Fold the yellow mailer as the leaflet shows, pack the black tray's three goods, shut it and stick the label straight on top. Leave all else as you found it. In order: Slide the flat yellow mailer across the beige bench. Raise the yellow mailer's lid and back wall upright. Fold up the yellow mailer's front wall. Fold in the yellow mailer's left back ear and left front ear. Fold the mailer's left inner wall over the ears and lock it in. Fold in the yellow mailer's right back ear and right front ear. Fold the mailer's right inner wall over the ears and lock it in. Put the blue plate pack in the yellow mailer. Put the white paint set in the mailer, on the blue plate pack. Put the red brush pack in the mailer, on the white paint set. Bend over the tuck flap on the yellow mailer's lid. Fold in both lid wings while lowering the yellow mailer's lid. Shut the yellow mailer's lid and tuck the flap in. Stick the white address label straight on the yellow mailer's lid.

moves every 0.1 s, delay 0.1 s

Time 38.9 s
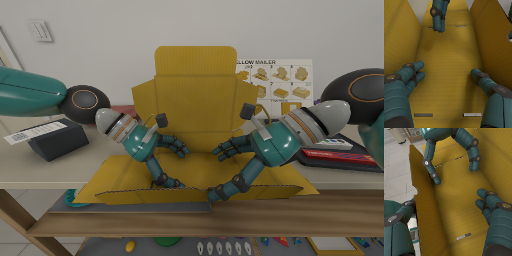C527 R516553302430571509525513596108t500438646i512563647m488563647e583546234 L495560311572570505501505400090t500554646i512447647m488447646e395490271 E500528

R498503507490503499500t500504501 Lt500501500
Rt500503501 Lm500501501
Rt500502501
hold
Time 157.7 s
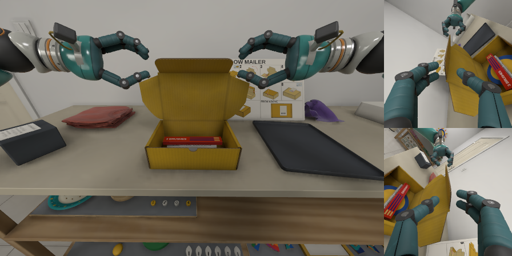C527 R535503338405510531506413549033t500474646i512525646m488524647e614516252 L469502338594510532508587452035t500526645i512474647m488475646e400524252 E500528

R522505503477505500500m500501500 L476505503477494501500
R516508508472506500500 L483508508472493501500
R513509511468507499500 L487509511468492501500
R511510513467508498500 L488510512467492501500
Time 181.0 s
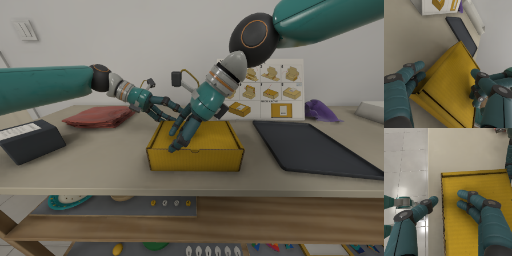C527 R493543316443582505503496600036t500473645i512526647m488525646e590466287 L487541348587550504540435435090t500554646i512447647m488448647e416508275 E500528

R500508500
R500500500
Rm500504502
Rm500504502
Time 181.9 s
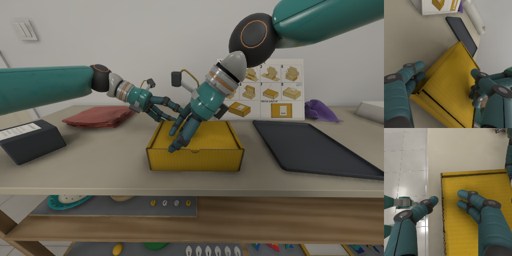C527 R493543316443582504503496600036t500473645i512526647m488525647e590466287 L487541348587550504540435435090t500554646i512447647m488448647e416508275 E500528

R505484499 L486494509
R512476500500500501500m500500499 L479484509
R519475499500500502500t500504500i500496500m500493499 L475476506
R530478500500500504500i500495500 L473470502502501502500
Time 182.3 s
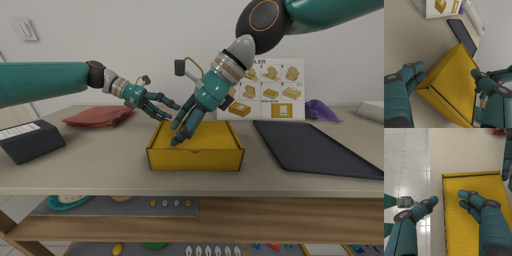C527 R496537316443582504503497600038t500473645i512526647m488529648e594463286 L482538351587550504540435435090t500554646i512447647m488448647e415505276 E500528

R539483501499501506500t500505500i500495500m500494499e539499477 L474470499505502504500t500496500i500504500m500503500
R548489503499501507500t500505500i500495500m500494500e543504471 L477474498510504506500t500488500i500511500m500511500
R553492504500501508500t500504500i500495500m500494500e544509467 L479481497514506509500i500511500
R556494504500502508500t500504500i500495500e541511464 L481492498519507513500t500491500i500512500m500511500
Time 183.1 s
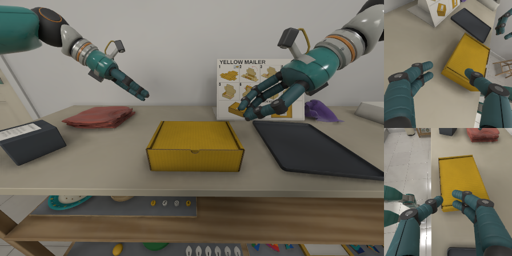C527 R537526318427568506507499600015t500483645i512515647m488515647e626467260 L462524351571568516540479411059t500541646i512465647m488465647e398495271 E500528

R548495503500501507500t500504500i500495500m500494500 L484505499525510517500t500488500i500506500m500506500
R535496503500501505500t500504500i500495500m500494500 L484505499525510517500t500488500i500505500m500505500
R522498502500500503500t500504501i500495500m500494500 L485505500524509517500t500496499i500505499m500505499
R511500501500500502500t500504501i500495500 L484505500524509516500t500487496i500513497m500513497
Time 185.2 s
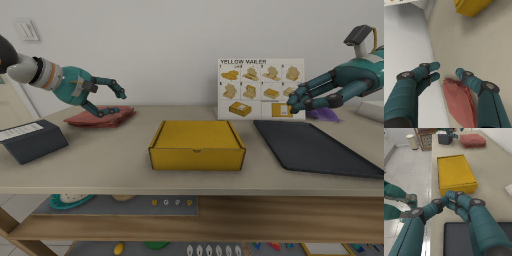C527 R560523320419559507509500600000t500494644i512503646m488503646e633469249 L441530351536558573474582449030t500524646i512477646m488477646e376496247 E500528

B488520499
Rt500501500 B486523499
B484526500
B482529500
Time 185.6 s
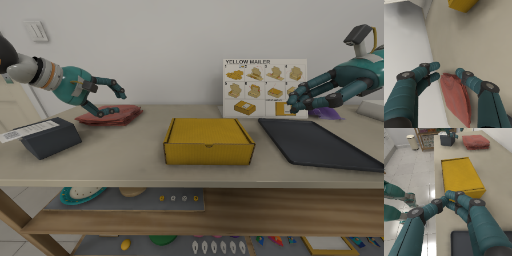C527 R560523320419559507509500600000t500494644i512503646m488503646e634469249 L441530351536558573474582449030t500524646i512477646m488477646e377496247 E500528

Ri500499500 B480532499
B479533499
B479535500
Rm500499500 B478536500
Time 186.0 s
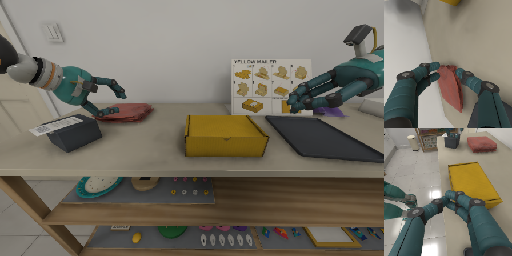C527 R560523320419559507509500600000t500494644i512503646m488503646e634469249 L441530351536557573474582449030t500524646i512477646m488477646e377496247 E500528

B477537499
B476537499
B476537500
L500500500 B477537500
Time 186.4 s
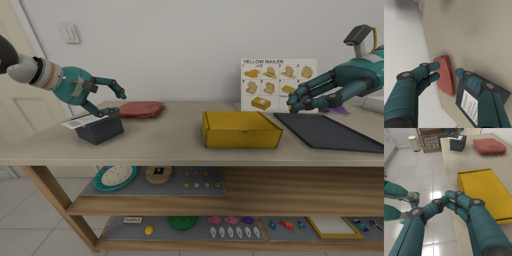C527 R560523320419559507509500600000t500494644i512503646m488502646e634469249 L441530351537557573474582449030t500524646i512477646m488477646e377496247 E500528

B477537499
B478536499
B479535499
Rm500499499 B479533500
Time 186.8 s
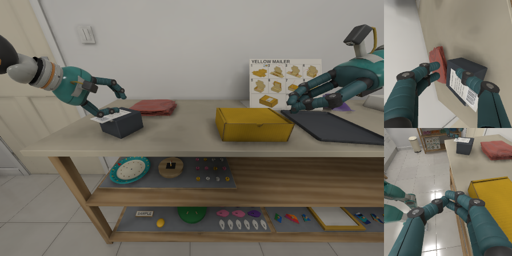C527 R560523320419559507509500600000t500494644i512503646m488502646e634469249 L441530351537557573474582449030t500524646i512477646m488477646e377496247 E500528

B481531500
B482528500
B484525499
B486523499
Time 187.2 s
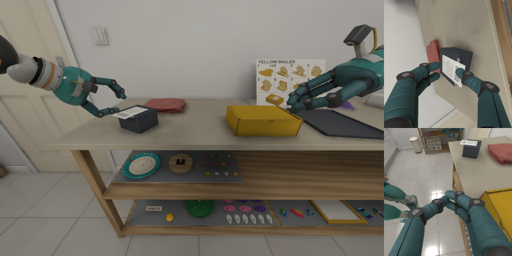C527 R560523320419559507509500600000t500494644i512503646m488502646e634469249 L441530351537557573474582449030t500524646i512477646m488477646e377496247 E500528

B488520500
B490516500
B492512500
B495508500
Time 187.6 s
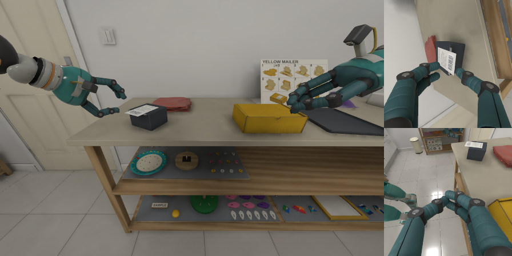C527 R560523320419559507509500600000t500494644i512503646m488502646e634469249 L441530351537557573475582449030t500524646i512477646m488477646e377496247 E500528

B497505500
hold
hold
hold
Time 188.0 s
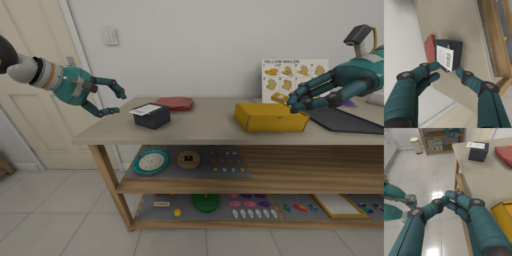C527 R560523320419559507509500600000t500494644i512503646m488502646e634469249 L441530351537557573474582449030t500524646i512477646m488477646e377496247 E500528

L500507504504500498500t500499500i500501500m500501500
L500515508509500495500t500495499i500503500m500503500
L500522510512501494500t500497500
L500524512514501493500t500496499
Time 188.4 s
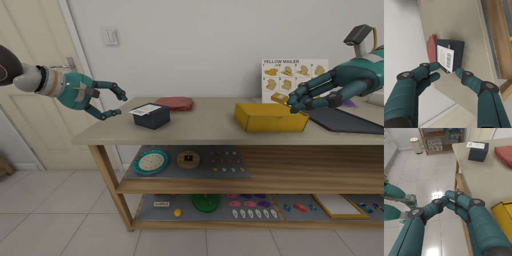C527 R560523320419559507509500600000t500494644i512503646m488502646e634469249 L441533353538551577477586454028t500522645i512478646m488478646e378501246 E500528

L501523513514500493500t500491497i500507498m500507498
L502521513513500494500t500498500i500501500m500501500
L504517513510500495500t500495499i500505499m500505499
L505512513507500496500t500505502i500498501m500498501
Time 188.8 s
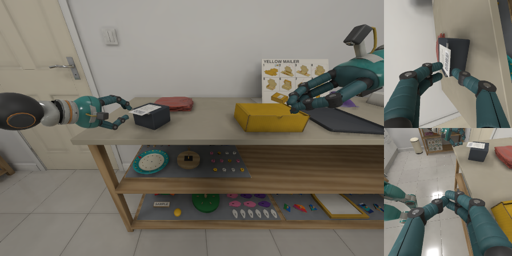C527 R560523320419559507509500600000t500494644i512503646m488502646e634469249 L442543359543531585486595473016t500515644i512483646m488483645e384514243 E500528

L506506514505500498500
L507503514503500499500i500498501m500498501
L507503512
L505501510501500499500
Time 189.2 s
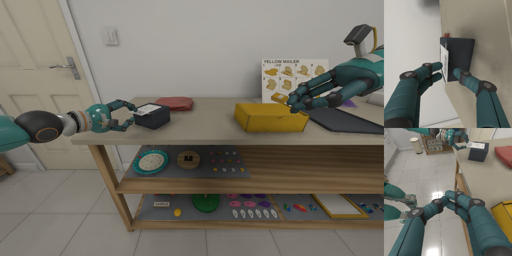C527 R560523320419559507509500600000t500494644i512503646m488502646e634469249 L444546364545522587490598481020t500519645i512482646m488481646e389517247 E500528

L503501505
hold
hold
Lt500496500i500504500m500504500
Lt500495500i500505500m500505500
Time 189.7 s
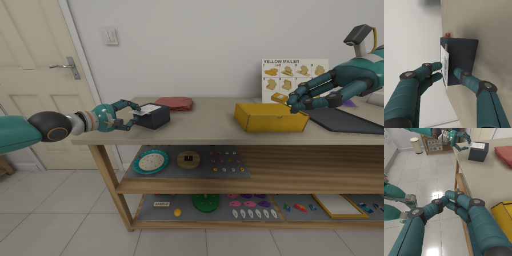C527 R560523320419559507509500600000t500494644i512503646m488502646e634469249 L446547367545521587491598482022t500520646i512481647m488481647e391517250 E500528

Lt500495500i500505500m500505500
Lt500495500i500505500m500505500
Lt500495500i500505500m500505500
Lt500495500i500505500m500505500
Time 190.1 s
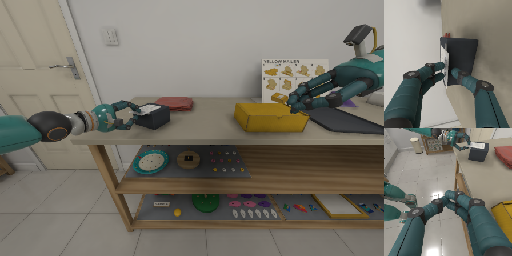C527 R560523320419559507509500600000t500494644i512503646m488502646e634469249 L446547367545521587491598482011t500515646i512486647m488486647e391517250 E500528

Lt500495500i500506500m500505500
Lt500495500i500506500m500505500
Lt500495500i500501500m500503500
Lt500497498i500503498m500503498
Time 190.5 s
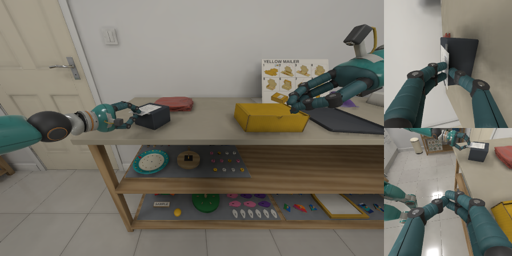C527 R560523320419559507509500600000t500494644i512503646m488502646e634469249 L446546367545520587491598482000t500508646i512491647m488491647e391517250 E500528

Lt500493496i500508496m500507497
Lt500488492i500512494m500511494
Lt500487493m500511495
R498500500 L499500499t500487493i500512495m500512495
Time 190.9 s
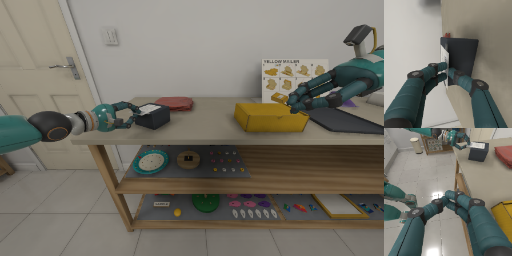C527 R560523320419559507509500600000t500494644i512503646m488502646e634469249 L446546367545520587491598482000t500507645i512491647m488492647e391517250 E500528

R490500503500500501500 L498498497i500512495
R480499506500499502500 L496496494t500488494
R468499510500498503500 L495494490
R458499512500498503500 L493492488
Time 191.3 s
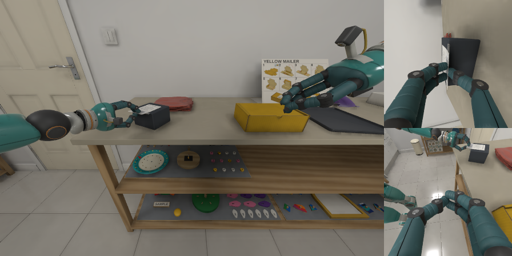C527 R555523322418557507509501600000t500494644i512503646m488502646e632471251 L446545367545520587491598482000t500506644i512493646m488493646e391517249 E500528

R455499513501498503500 L494490489
R455500515501498504500e478510527 L494490490
R455500515500498504500e476510527 L493489487
R455499514500498504500e474511526 L492486484
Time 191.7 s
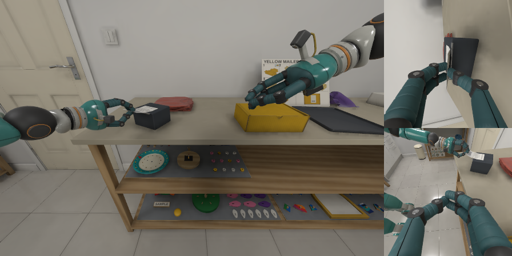C527 R536523327415553504505500600000t500494644i512503646m488502646e624476263 L443542362545521587491598481000t500505644i512493646m488493646e387517244 E500528

R455500513500498504500e473517524 L489487479
R455499513501498504500e471519522 L488484478501500499500
R458501513501498504500 L486485475501500499500
R462499513501498504500 L486483473502500499500
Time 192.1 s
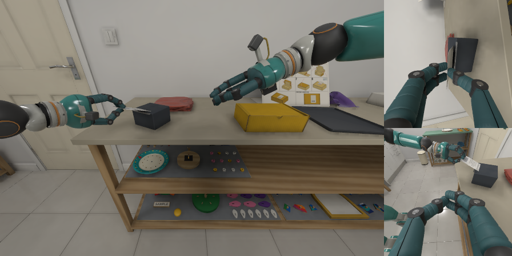C527 R516523333412548501501501600000t500494644i512503646m488502646e611483274 L438535353545521587491598482000t500506644i512493646m488494646e381515235 E500528

R472500509 L492486472502499499500
R482500505500500501500 L499487473501497499500
R492500503500500501500 L511490475501494500500
L524494478501491500500
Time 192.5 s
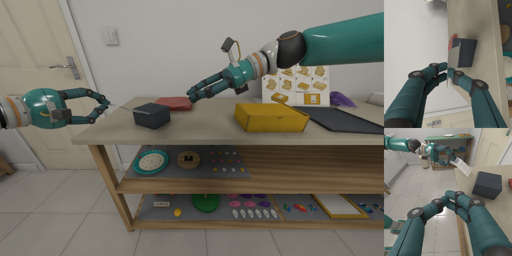C527 R504522337410545499499500600000t500494644i512503646m488502646e601487280 L435529342544518588492598484000t500506644i512493646m488494646e377517222 E500528

L536497482500488500500e555557484
L545498484500486500500e571556491
L549499485501485500500
L550500485500484500500
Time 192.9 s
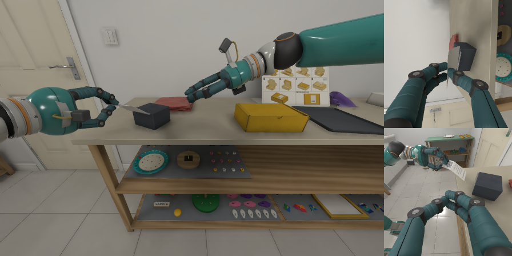C527 R502522338410544499499500600000t500494644i512503646m488502646e600487280 L449527333527518595495598483000t500506644i512493646m488494646e400540215 E500528

L549498486500485500500
L545498487500487500500
L533499490500490501500
L521499494500493501500
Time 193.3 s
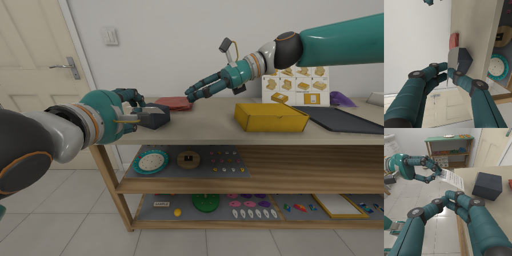C527 R502522338410544499499500600000t500494644i512503646m488502646e600487280 L469526327505518598499598482000t500506644i512493646m488494646e439553210 E500528

L510500497
hold
hold
L500500500
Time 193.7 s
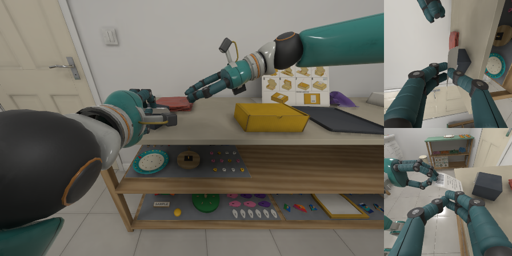C527 R502522338410544499499500600000t500494644i512503646m488502646e600487280 L474526325499518598500598482000t500506644i512493646m488494646e450552208 E500528

hold
B500499500
B502496500
B503493500
B504490500
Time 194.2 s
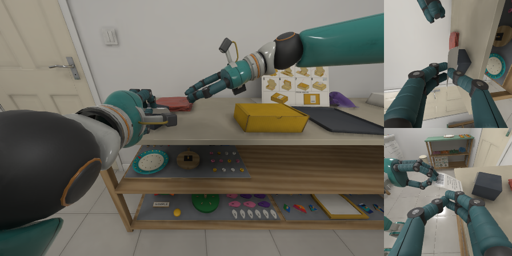C527 R502522338410544499499500600000t500494644i512503646m488502646e600487280 L474526325499518598500598482000t500506644i512493646m488494646e450552208 E500528

B505487500
B506484500
B508482500
B509479500
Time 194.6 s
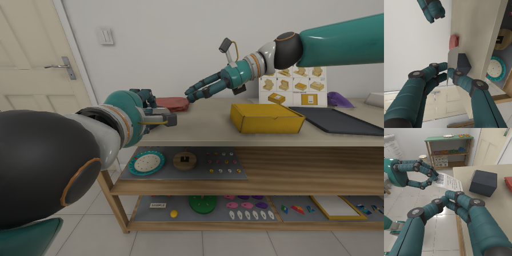C527 R502522338410544499499500600000t500494644i512503646m488502646e600487280 L474526325499518598500598482000t500506644i512493646m488494646e449552208 E500528

B509477500
B510475500
B511473499
B512471499
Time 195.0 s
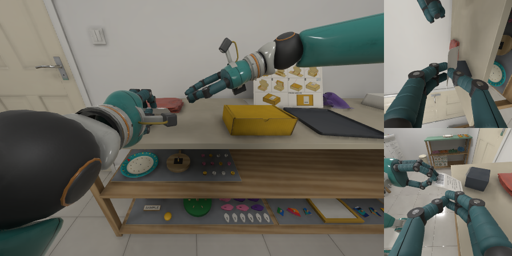C527 R502522338410544499499500600000t500494644i512503646m488502646e599487279 L474526325499518598500598482000t500506644i512493646m488494646e448552207 E500528

B513469500
B514467500
B514465500
B514464500
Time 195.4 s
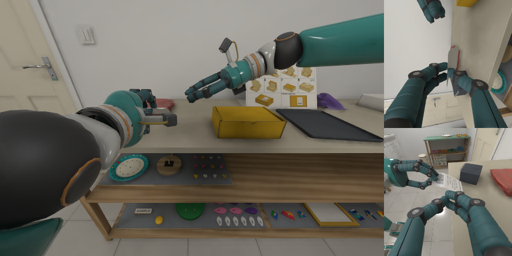C527 R502522338410544499499500600000t500494644i512503646m488502646e599487279 L474526325499518598500598482000t500506644i512493646m488494646e448552207 E500528

B515463500
B515463500
B516462500
B516461499
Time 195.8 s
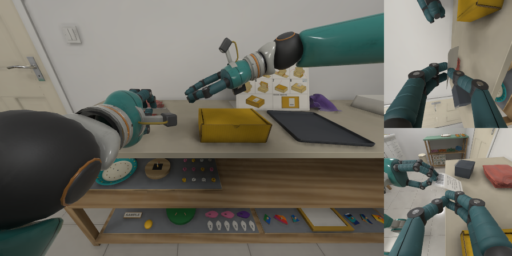C527 R502522338410544499499500600000t500494644i512503646m488502646e598487279 L474526325499518598500598482000t500506644i512493646m488494646e448552207 E500528

B516461499
B516461500
B516462500
B515462500
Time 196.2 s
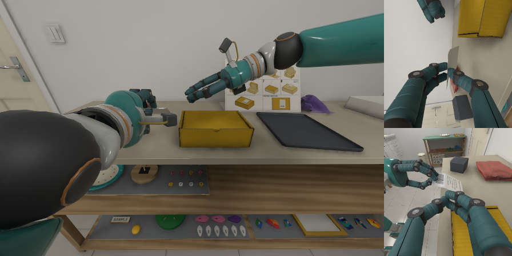C527 R502522338410544499499500600000t500494644i512503646m488502646e598487279 L474526325499518598500598482000t500506644i512493646m488494646e448552207 E500528

B515462500
B515463500
B515464499
B514466499
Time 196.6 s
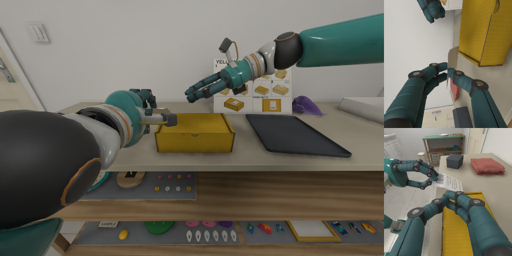C527 R502522338410544499499500600000t500494644i512503646m488502646e598487279 L474526325499518598500598482000t500506644i512493646m488494646e448552207 E500528

B513468500
Lm500511494 B512469500
B512470500
B511473500
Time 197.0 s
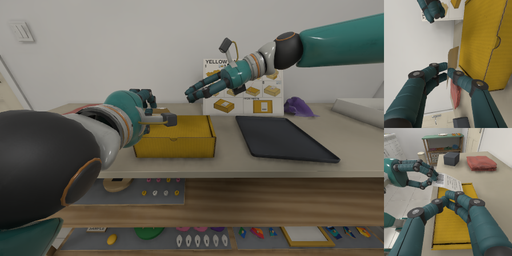C527 R502522338410544499499500600000t500494644i512503646m488502646e599487279 L474526325499518598500598482000t500506644i512493646m488494646e448552207 E500528

B511475500
B510477500
B508480500
B507482500
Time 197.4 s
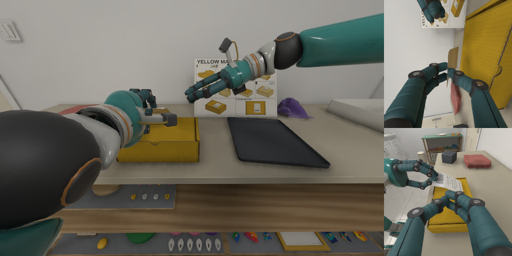C527 R502522337410544499499500600000t500494644i512503646m488502646e599487279 L474526325499518598500598482000t500506644i512493646m488494646e449552207 E500528

B506485500
B505488500
B504490500
B503493500
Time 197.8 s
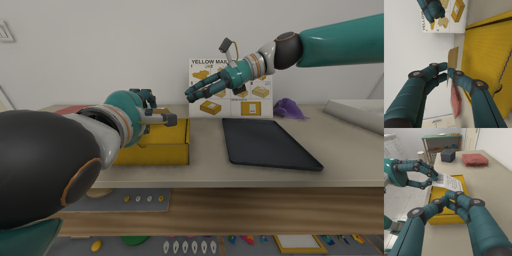C527 R502522338410544499499500600000t500494644i512503646m488502646e600487280 L474526325499518598500598482000t500506644i512493646m488494646e449552208 E500528

B502496500
hold
hold
hold
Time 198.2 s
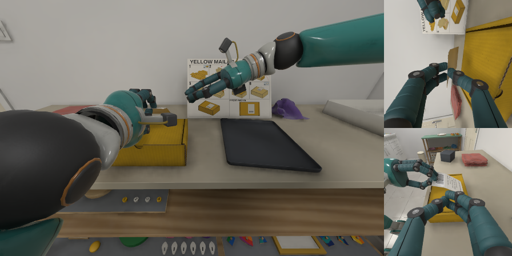C527 R502522338410544499499500600000t500494644i512503646m488502646e600487280 L474526325499518598500598482000t500506644i512493646m488494646e450552208 E500528

hold
hold
R493502503500500497500 L498505501
R484504505500500494500 L497511501
R478506507500500492500 L496513501
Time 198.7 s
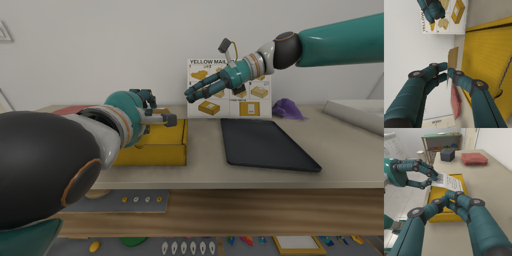C527 R501523338411545499499500600000t500494644i512503646m488502646e599487281 L474527325499518598500598482000t500506644i512493646m488494646e449552208 E500528

R476507508500500490500 L497512501499500500500
R475506508500500489500 L498511500
R475507508500500490500 L499509500498500500500
R476508507500500491500 L500508499496500500500
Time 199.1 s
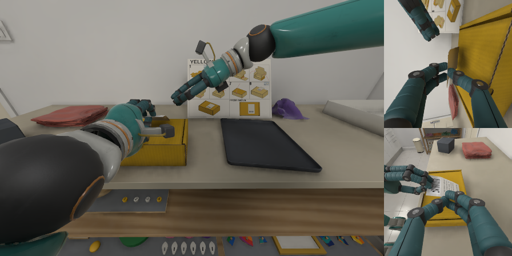C527 R491526341418558499499500600000t500494644i512503646m488502646e588482287 L473532326499519598500598481000t500506644i512493646m488494646e448553205 E500528

R477509507500500491500 L500507498495500500500
R478510506500500493500 L500506498493500500500
R479512503500500495500e473497505 L500505498490500500500
R483514502e478501503 L500504498488500500500
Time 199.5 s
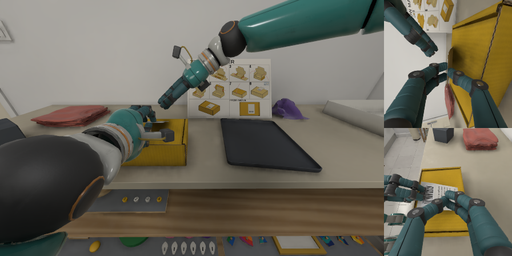C527 R481530344426567498498500600000t500494644i512503646m488502646e574479291 L473536325499526596500596474000t500506644i512493646m488494646e448553206 E500528

R486514501 L500504498487499500500
R489515500 L500503498488499500500
R492515500 L501501499491500500500
R495515501 L500500500495500500500
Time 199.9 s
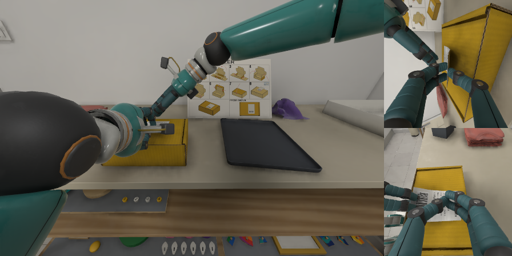C527 R475535345428569498498500600000t500494644i512503646m488502646e566481291 L473538324498542591500591458000t500506644i512493646m488494646e451552212 E500528

R497514500
R500512500 L500500500
R500510500
R501507500500500499500
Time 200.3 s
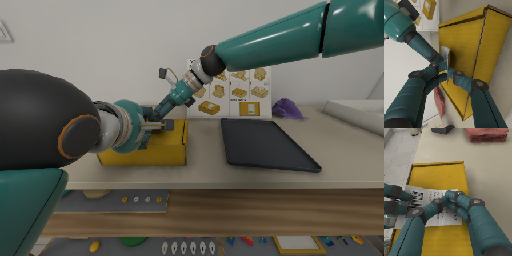C527 R473542345427569499498500600000t500494644i512503646m488502646e563485290 L473538324498548588500588452000t500506644i512493646m488494646e452552214 E500528

hold
hold
hold
hold
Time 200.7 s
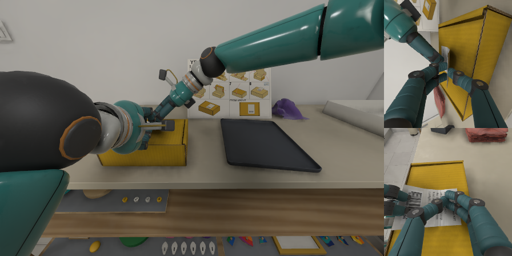C527 R473543345428569499498500600000t500494644i512503646m488501645e562485290 L473538324498548588500588452000t500506644i512493646m488494646e452552214 E500528

Rm500501501
L500499501
L500498501
hold
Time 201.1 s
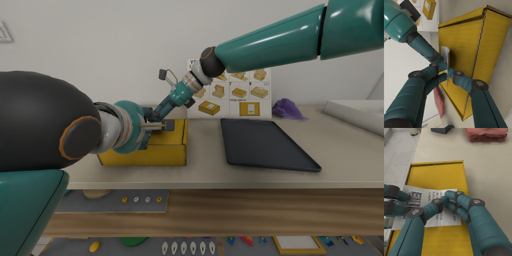C527 R473542345428569499498500600000t500494644i512503646m488501645e562485290 L473538324498548588500588452000t500506644i512493646m488494646e452552214 E500528

L500499501
Rt500500499
R501506499t500500499
R501507499t500500499 Lt500494498i500506498m500505498
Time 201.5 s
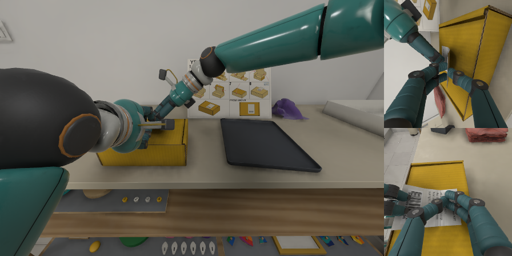C527 R473542345428569499498500600000t500494644i512502646m488501645e562485290 L473538324498547588500588453000t500506644i512493646m488494646e452552215 E500528

R501509497t500501500 Lt500501500i500501500m500501500
R501511496 L500499501t500502500i500498500m500498500
R501513496 L500499501t500503500i500497500m500497500
R501514496t500501500m500501501 L500498501t500503500i500496500m500496500
